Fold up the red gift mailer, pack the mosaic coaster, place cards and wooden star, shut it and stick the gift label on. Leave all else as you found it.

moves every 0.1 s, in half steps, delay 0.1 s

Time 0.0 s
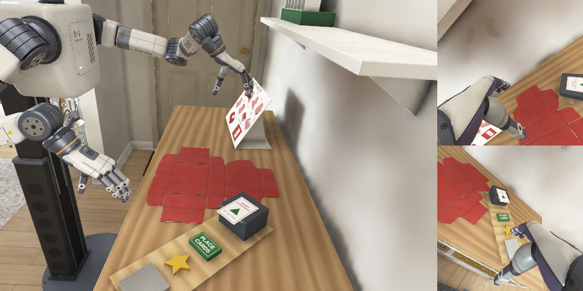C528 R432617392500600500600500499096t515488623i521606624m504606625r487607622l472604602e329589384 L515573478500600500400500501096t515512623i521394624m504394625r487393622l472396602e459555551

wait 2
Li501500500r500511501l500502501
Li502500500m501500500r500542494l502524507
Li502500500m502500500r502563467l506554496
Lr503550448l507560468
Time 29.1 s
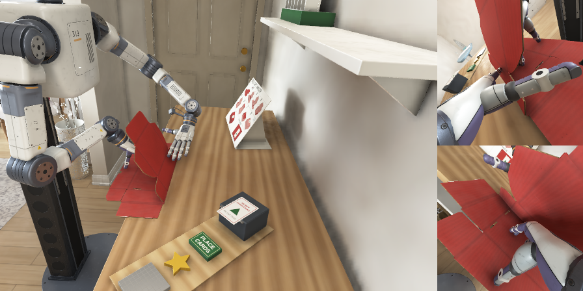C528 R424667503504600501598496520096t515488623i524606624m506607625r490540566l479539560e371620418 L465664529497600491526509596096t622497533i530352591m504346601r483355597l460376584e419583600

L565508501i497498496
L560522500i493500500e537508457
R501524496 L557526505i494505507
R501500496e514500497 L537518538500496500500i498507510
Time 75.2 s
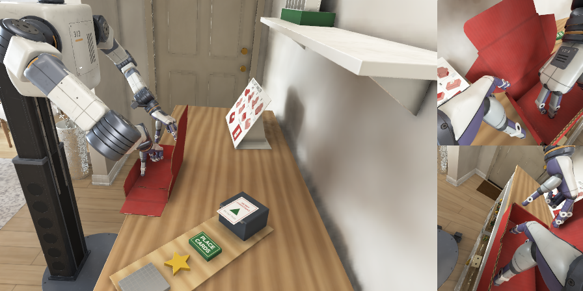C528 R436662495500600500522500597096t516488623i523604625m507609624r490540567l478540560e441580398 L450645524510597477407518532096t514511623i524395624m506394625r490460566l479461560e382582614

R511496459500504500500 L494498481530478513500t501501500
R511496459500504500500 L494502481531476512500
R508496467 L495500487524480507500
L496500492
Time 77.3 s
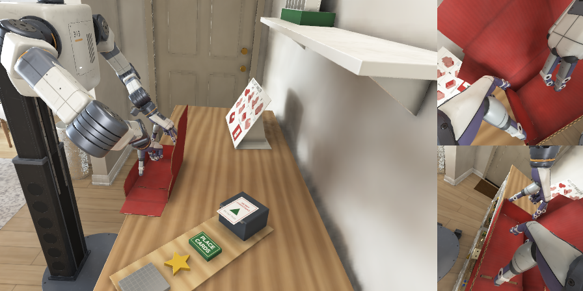C528 R438651481500600500525500597096t515488623i523604625m506607625r490540567l478540560e439569384 L448648522502600500401502515096t515512623i524395624m506394625r490460566l479461560e389595603

R501448477499498502500 L500522500
R503450478 L499526502m500499501
R506468485 L499526502
R505488493 Lm500498501
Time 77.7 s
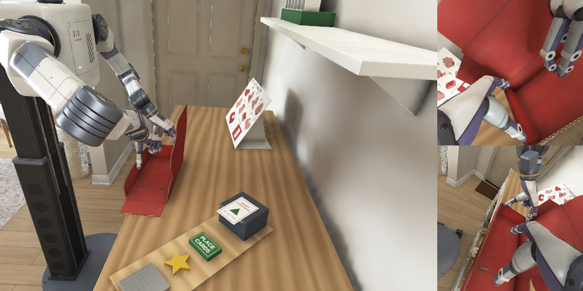C528 R438641477500600500524500597096t515488623i523604625m506607625r490540567l478540560e439560379 L448649522504600499401504515096t514514622i524395624m506395625r490460566l479461560e388595603

Lt501498501
hold
Lt502497501
Lm501498502
hold
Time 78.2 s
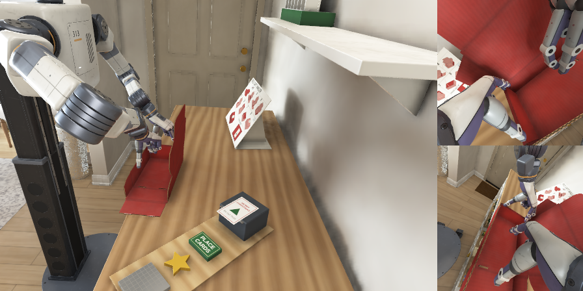C528 R438641476500600500524500597096t515488623i523604625m506607625r490540567l478540560e439558378 L448649522504600500401504515096t514514622i524395624m506394625r490460566l479461560e388596602

R508500503 Lm501497502
Lt503496501
L499526504
hold
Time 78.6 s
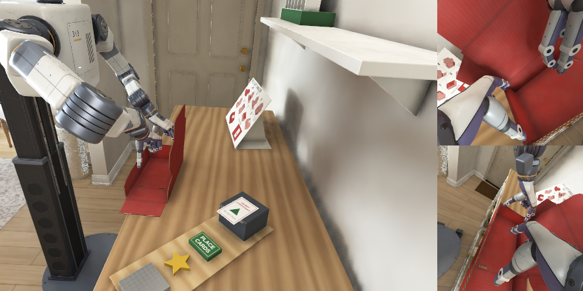C528 R439641477500600500524500597096t515488623i523604625m506607625r490540567l478540560e439558378 L448649522504600500401504515096t514513622i524395624m506394626r490460566l479461560e388596602

Lt503496502m501497500
hold
Lt503495502
R504502498500502500500t500506501i500496500m500495500 L499522504
R501504474500512500500t500514501i500489500m500487500 L499504504
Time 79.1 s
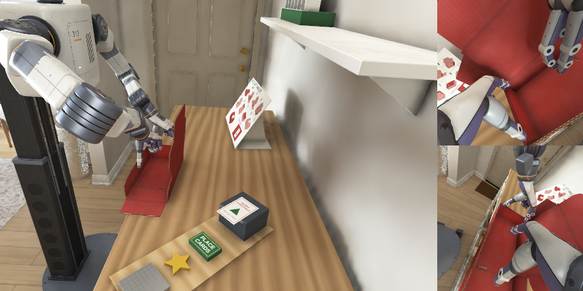C528 R439641477500600500524500597096t515488623i523604625m506607625r490540567l478540560e439558378 L448649522504600500401504515096t515513623i524395624m506394625r490460566l479461560e388596602

R499506446501526498500t500515501m500487500 L501484503t503496501
R496508424503534499500i501493499m500488500 L499472494501510503500
R493506418504538498500t501506500i501491499m500488500 L494466484500522500500t500501500m500501500
R491506418504538498500t501500498i500488500m500488500 L490478479500532500500t498503499m499502500
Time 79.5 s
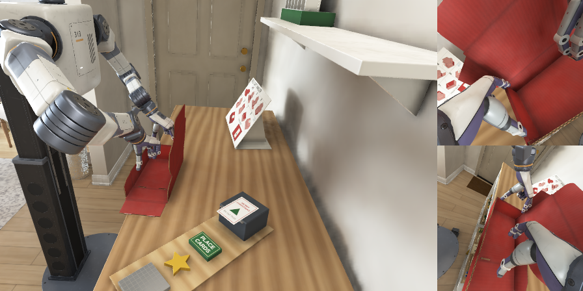C528 R439642468500600501537499593075t514503626i523592625m506592625r490540567l478540560e429561369 L448646522502600500401502517096t518508624i524395624m507391626r490460566l479461560e389595603

R492508419501538498500t500501498i500490500m500495500e409496442 L491488477499536502500t498503499
R494510421501536498500t500509500m500495500e415488451 L493496478501538503500
R496510422501536498500i500497500m500496500r500500499l501500499e419484459 L493498478502538501500
R498510426503536499500t500503500i500499500m500497500l501500500 L493498475500538500500t499501500
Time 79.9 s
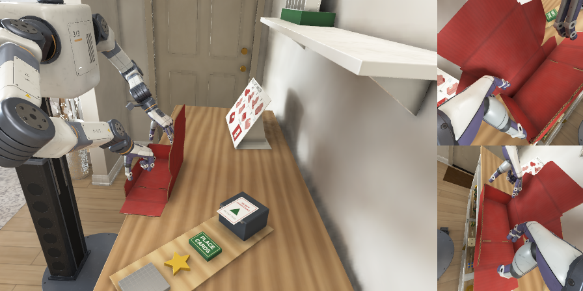C528 R438643452502600502559497581059t515507624i524580625m506582625r490540567l478540560e411560357 L446643518501600500408501539096t516511623i524395624m506393626r490460566l479461560e393591606

R502510431504538501500t500501500i500498500 L491496474500540500500
R511514442506536502500t501515498i499492499m500492498r500500498l500500499 L488498475499540502500
R519520455508536503500t500503500i500501500m500501500r500500501l500499500 L491498477499538502500
R530524470509534504500i500503500m500502501r500500501 L493498478499538502500
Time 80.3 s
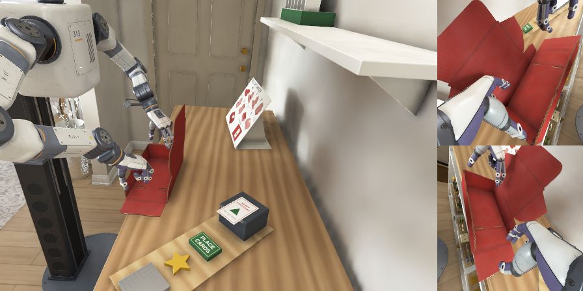C528 R438645439502600505577495563047t516515624i524576625m506577625r490540565l479540559e398558351 L444642513501600500422501562096t515513623i524395624m506393626r490460566l479461560e397588607

R538526480512536508500m500504501l500500501 L494498477500538500500
R544526489512534508500 L491502474500538500500
R544528492512534508500 L491510474502538501500
R548528497513534506500 L494536477502530501500
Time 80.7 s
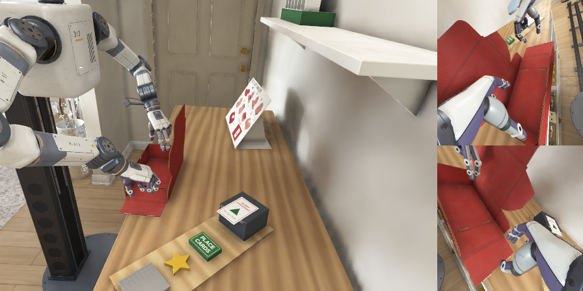C528 R445649435500599512590495543049t515515625i524579625m506579625r490540566l479539560e397560352 L443642508501600500440501580096t515512623i524395624m506393626r490460566l479461560e403586606

R550530501515534506500 L499566480499520502500e519514479
R555530509514534505500e529536522 L500588483
R553530515512534503500 L503588488
R539520514509524501500 L502560494500500500500
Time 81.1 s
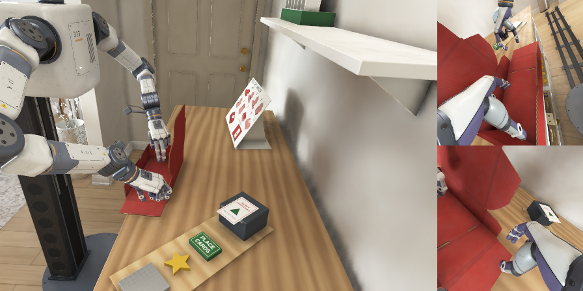C528 R454655435499598521598497521050t515515625i524579625m506579625r490540566l479539560e401566355 L442653504500600500453500588096t515512623i524395624m506393626r490460566l479461560e407588603

L501528498
R503500499
hold
hold
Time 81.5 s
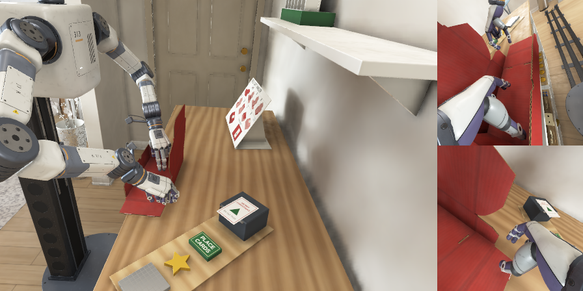C528 R459658437500597525599497511050t515515625i524579625m506579625r490540566l479539560e404570357 L443661503500600500453500588096t515512623i524395624m506393626r490460566l479461560e406592600

hold
hold
R497500501
R496500499
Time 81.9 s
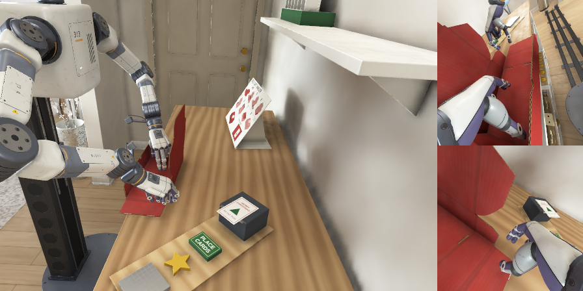C528 R460658437501597525599497511050t515515625i524579625m506579625r490540566l479539560e404570357 L443661503500600500453500588096t515512623i524395624m506393626r490460566l479461560e406592600

hold
hold
L502500501
hold
R500500510500502500500 L502506501
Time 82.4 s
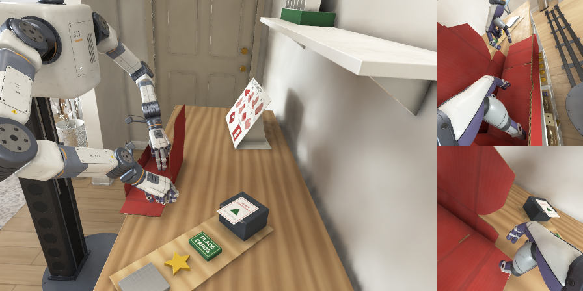C528 R459657437501597525599497511050t515515625i524579625m506579625r490540566l479539560e403570357 L442661503500600500453500588096t515512623i524395624m506393626r490460566l479461560e406592600

R499500533500508500500 L500518500
R498500552502514501500 L500530500
R499500562503516499500 L503536499500502500500
R490500556501514498500 L504530501
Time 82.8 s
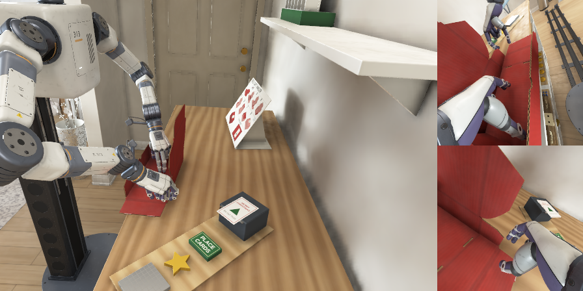C528 R459658442501597525600497506050t515515625i524579625m506579625r490540566l479539560e405574360 L443664503500600500453500588096t515512623i524395624m506393626r490460566l479461560e406592600

R471500543498512496500e503536524 L503518499
R457502531497510493500e493530517 Lm500499500
R452502528496508492500
R456502535496506492500
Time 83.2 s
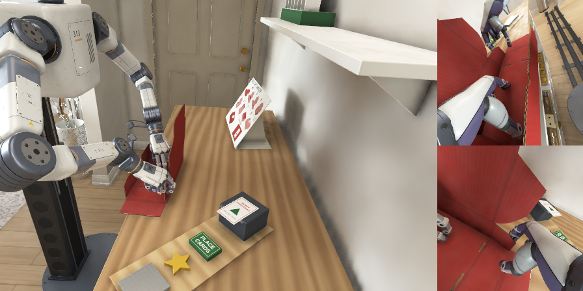C528 R454657451506597524600494498050t515515625i524580625m506579625r490540566l479539560e406581365 L443666503501600498453502589096t515512623i524395624m506394625r490460566l479461560e405593599

R460502541496506492500
R467502548494504491500 Lm500498501
R474502552491502489500i501498500
R485504557489502488500
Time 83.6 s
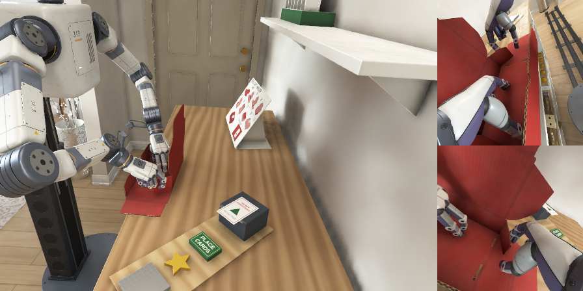C528 R446658458513597521599488493050t515515625i523581625m506579625r490540566l479539560e404589370 L443666503501600498453502588096t515513623i524395624m506395625r490460566l479461560e405593599

R496506558487502487500e514552565
R511506554485502483500i500498500e520546567 Lt501499501m500498501
R523506552485502480500e521542568
R533506544486502481500 Lm500497501
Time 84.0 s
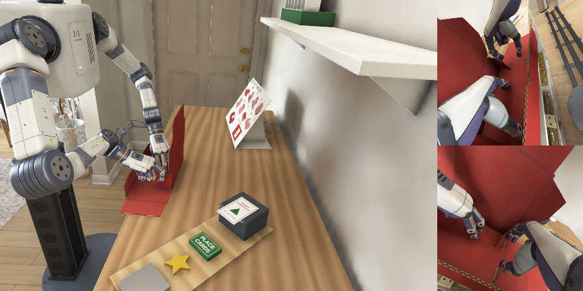C528 R445658468523597513597478493049t515515625i524578625m506579625r490540566l479539560e406599382 L443666503501600498453502588096t515512623i524395624m506394625r490460566l479461560e405593599

R543506537491502484500
R539506524496502488500i500501500
R525504513i500502500
Rm500502500
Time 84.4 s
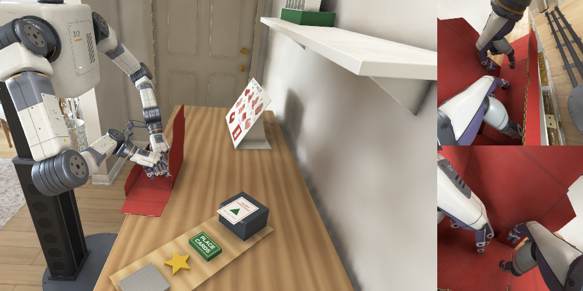C528 R452659476534594506594467493048t515515625i524578625m506578625r490540566l479539560e408605392 L443666503502600498453503588096t515512623i524395624m506393625r490460566l479461560e405593599

hold
R489496502m501504501
R459486503
R431470501497494501500m501504501e481502489 Lm501500501
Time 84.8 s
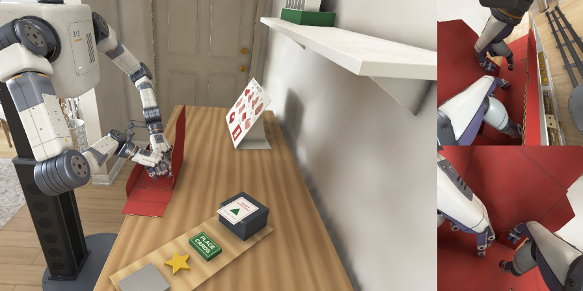C528 R452659476535594506594466493049t515515625i524579625m506578625r490540566l479539560e408605393 L443666503502600498453502588096t516511623i524395624m506393625r490460566l479461560e405593599

R421446494494488498500m500502500e485494480 Lt499500499m501500500
R425430485489480495500m500499500e489484466
R432426472488474492500e488474450
R437440457492468487500e485458429 Lt500499500
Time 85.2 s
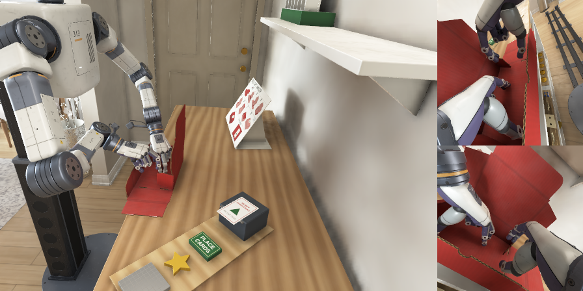C528 R439650475536593506593464501051t515515625i524579625m507581626r490540566l479539560e405605389 L443666503501600498453502588096t515511622i524395624m506392625r490460566l479461560e405593599

R449468440497466483500e480438409 Lt500497501m501501501
R461498430501466484500e473424401 Lt500496501
R471520429503468485500e472422410
R481540443503472488500e480440438 Lm501502502
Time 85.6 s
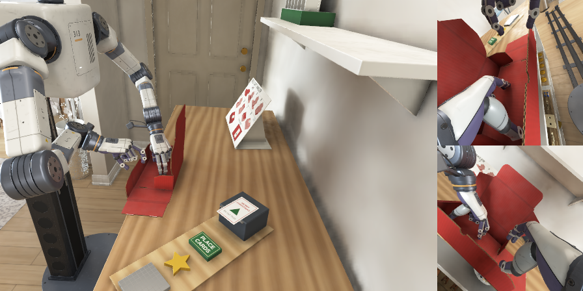C528 R428642465543589511587455522050t515515625i524579625m507580626r490540566l479539560e402594374 L443666503501600498453502588096t515511622i524395624m506392625r490460566l479461560e405593599

R500560468502482494500e494474477
R523560491500488500500e513492499
R547536503499484504500 L498512503m502502501
R559514509496478509500
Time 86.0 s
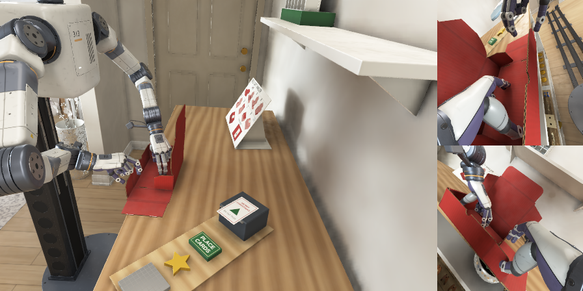C528 R428651458546587519580450533050t515515625i524579625m507580626r490540566l479539560e400587367 L443666503502600498453502588096t515509623i524395624m506393625r490460566l479461560e405593599

R561504517491476516500
R557502530488480521500
R551502542487488525500t499501500e567488526 Lm501503501
R544502549486498527500e573502543
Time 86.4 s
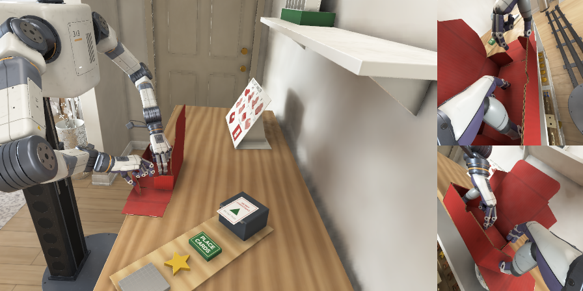C528 R438654462535592520579460547052t516513625i524579625m507580626r490540566l479539560e408582366 L444666503502600498453502588096t515509623i524395624m506393625r490460566l479461560e405593599

R533504551486508527500e571514556
R521506551486518527500t500503499 Lm502503501
R510506546487526525500
R501506542489532524500
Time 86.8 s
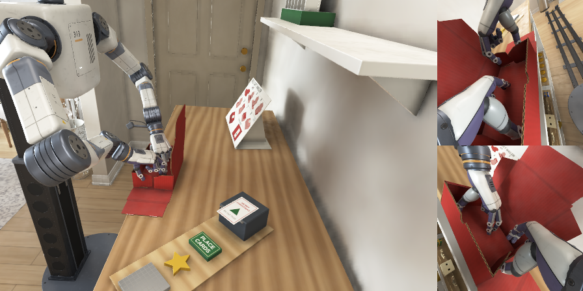C528 R444655471518598511586479546052t514513624i524579625m507580626r490540566l479539560e421584376 L444666503501600498453502588096t516509623i524395624m506393625r490460566l479461560e405593599

R492506536490534522500t501502500
R483508532492536522500
R475510526495536521500t502501501e504538558
R472508520495530518500 Lm501504502
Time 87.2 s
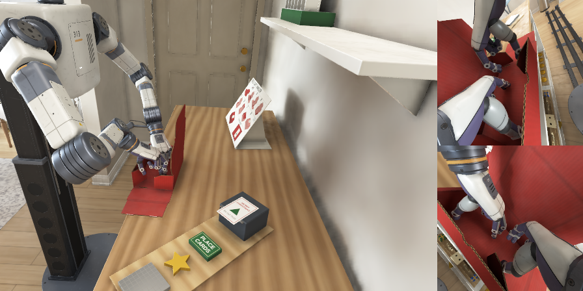C528 R443656478504600502596495528049t514516624i524579625m507580626r490540566l479539560e425591388 L444666503501600498453502588096t516509623i524395624m506393625r490460566l479461560e405593599

R483504510496518509500t502499500
Rt502497500
Lm501504501
Rt503494500
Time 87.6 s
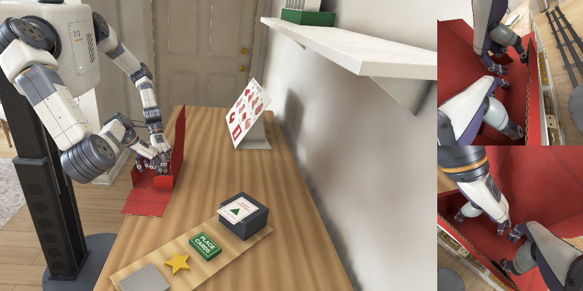C528 R439657480496600499599504514046t514519624i524579625m507580626r490540566l479539560e426595395 L444666503501600498453503588096t516509623i524395624m507393626r490460566l479461560e405593599

hold
R497502501500500500500t502494500
Rt502494501 Lm500503501
R498500499t501491501i500503500m499502500
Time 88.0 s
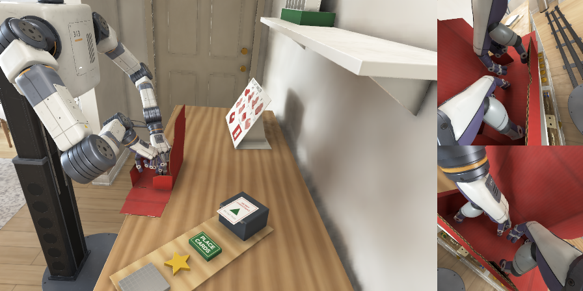C528 R439657480496600499599504514048t515517624i524579625m507580626r490540566l479539560e426595395 L443666503501600498453502588096t515509623i524395624m508394625r490460566l479461560e405593599

R507480497502502489500t502478499i500515500m499514499
R515454493503506478500t502468496i500522500m500526499 Lm499503502
R506442485504510466500t502467493i500519500
R485442475503512461500t502472492e484508491 Lm498503502
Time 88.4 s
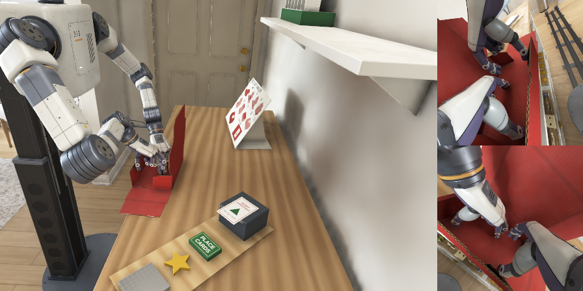C528 R441653480503600500599497512077t516502625i524594626m506594626r490540566l479539560e425595394 L443666503501600498453502588096t515509623i524395624m508394625r490460566l479461560e405593599

R464452463501512460500t502480492i500504499e474514489
R455460452501514460500t500494498i500503499m500501500e455520481 Lm497502501
R446480434502514465500t498509504e417524455 Lm497502501
R436500413502512472500t498512505e383518427
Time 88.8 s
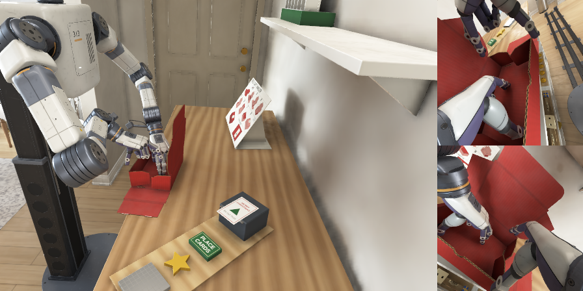C528 R437643474528596501596472504096t518475617i524604625m507606625r490540566l479539560e420597392 L443666503501600498454503589096t515508623i524395624m508394626r490460566l479461560e405593599

R428514400499510477500t498509504e363504410 Lm497502501
R426518396498510479500e367486414 Lm496502501
R429532405499510477500e380480435 Lt501499501
R432554419498510474500e401486461 Lt502500500m496502500
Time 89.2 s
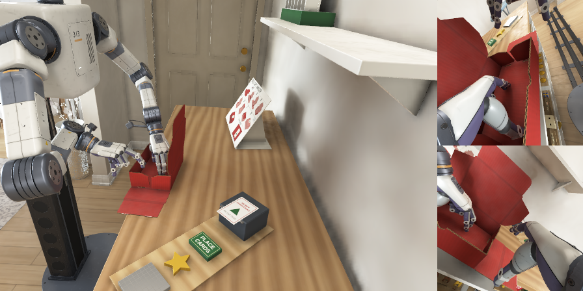C528 R424643456544590498590456497096t515487623i524606624m507606625r490540566l479539560e397599377 L443666503501600498454503589096t515508623i524395624m507394626r490460566l479461560e405593599

R439582441497510469500e409512498
R446602463497510466500e410534533 Lm497501500
R450614478495510465500e403548557
R454614483494510467500e404550572
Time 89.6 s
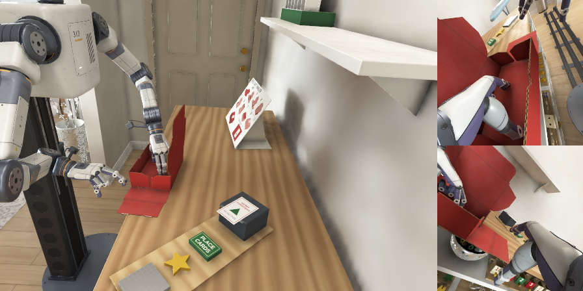C528 R413657443560579494579439492096t515487623i524606624m507606625r490540566l479539560e379600374 L443666502501600498454502589096t515509623i524395624m506394625r490460566l479461560e406593599

R466610486495508475500e429546575
R484602491497504486500 Lm498501502
R509584494
R529564496
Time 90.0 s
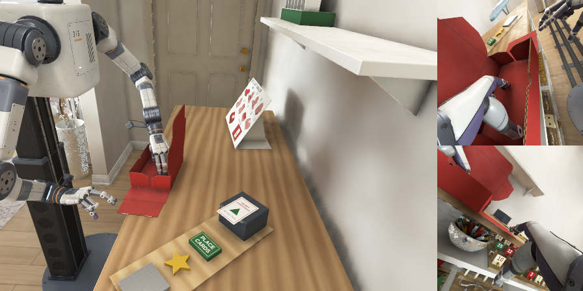C528 R406678440574567489566426490096t515487623i524606624m507606625r490540566l479539560e365609388 L443666503501600498454502589096t516509623i524395624m506393625r490460566l479461560e406593599

R544534496
R551506496
R539478496 Lm499502501
R522458496
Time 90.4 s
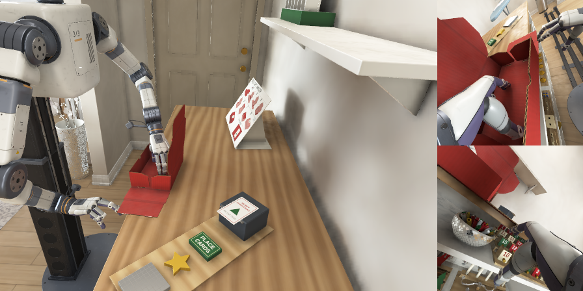C528 R413686440574567489566425490096t515487623i524606624m507606625r490540566l479539560e367612393 L443666503501600498454502589096t516509623i524395624m506394625r490460566l479461560e405593599

R507444500
R506436502500498500500 Lt500499500
R509430508500496500500e512474457 Lt499499500
R516424516501494503500m500502500
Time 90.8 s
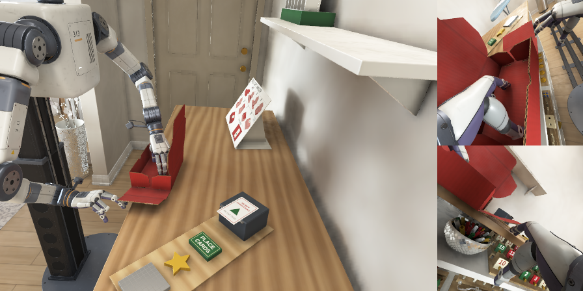C528 R416676440573567489567426490096t515487623i524606624m507605625r490540566l479539560e368608386 L443666503501600498454502589096t517509623i524395624m506394625r490460566l479461560e405593599

R521426526501494506500
R524430539501494506500 Lm500502501
R528438551501492503500
R529444561501492503500
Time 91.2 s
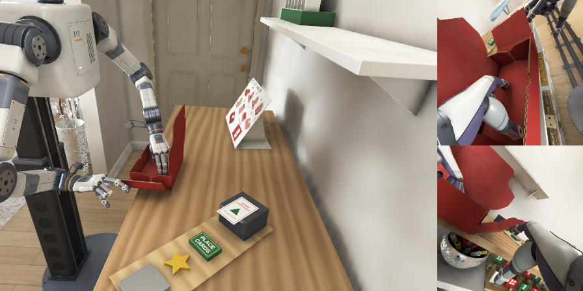C528 R419662444571570492569428492096t515488623i523605625m506607625r490540566l479539560e371604379 L443666503501600498454502589096t516508623i524395624m505393625r490460566l479461560e405593599

R527454567501494503500
R524462567501496503500m500499500e516522530 Lt498500500m500502501
R532472549501496506500e522514520
R544480528501494513500
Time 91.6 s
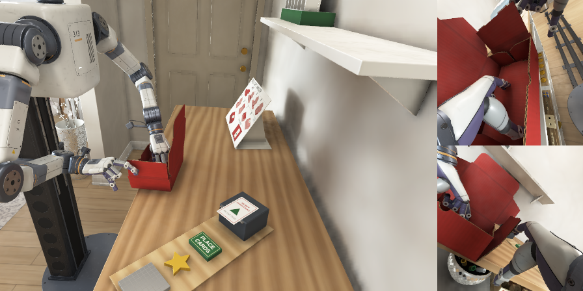C528 R424652457570571495571430495096t515488623i523605624m506607625r490540566l479539560e373606383 L443666503501600498453502588096t516508623i524395624m506393625r490460566l479461560e405593599

R555486509500494517500i501501500 Lm501503501
R559488499501492520500 Lt498499500
R558490501502488518500
R552490506504482515500
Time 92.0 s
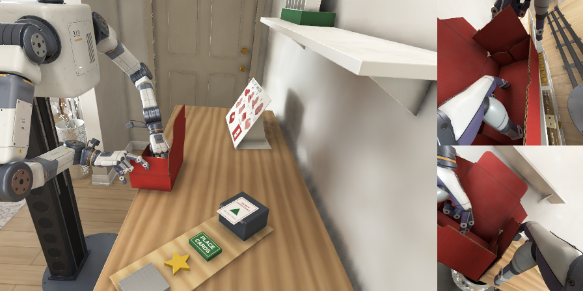C528 R433649460563578498578437498096t515488623i524605625m506606625r490540566l479539560e379605382 L443666503501600498453502588096t516509623i524395624m506393625r490460566l479461560e405593599

R543492515505474513500i501502499
R535494519508466510500e544464460
R527498521508460513500i501503499
R522502517508460517500i501505498
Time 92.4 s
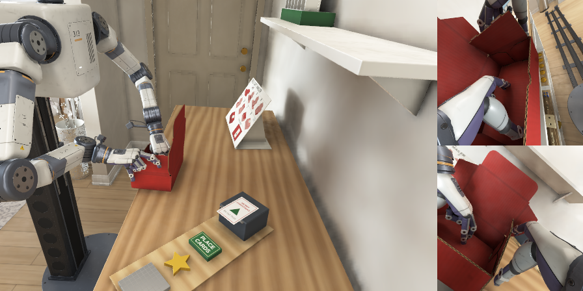C528 R441647463555583510583444509096t515488623i523603625m506606625r490540566l479539560e386600376 L443666503501600498453502588096t515508622i524395624m506393625r490460566l479461560e405593599

R518506517506464523500i502506498
R515510517502468528500
R513512516500470532500
R513514516499472533500i502502499
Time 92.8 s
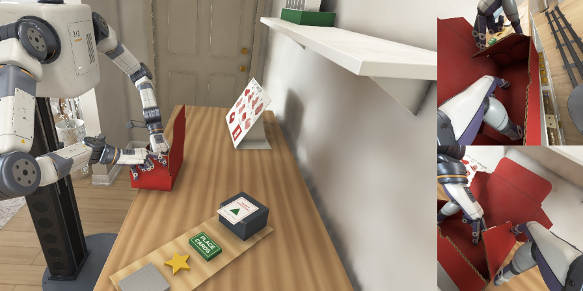C528 R443649467539589524585455527096t515488623i523607624m506606625r490540566l479539560e394593369 L443666503501600498453502588096t515508622i524395624m506393625r490460566l479461560e405593599

R511516515498474535500i502500500 Lt500499501m500504502
R510516514495476535500i501499500e569464499
R510518510491486538500i499499500 Lm500504501
R512520503488500538500
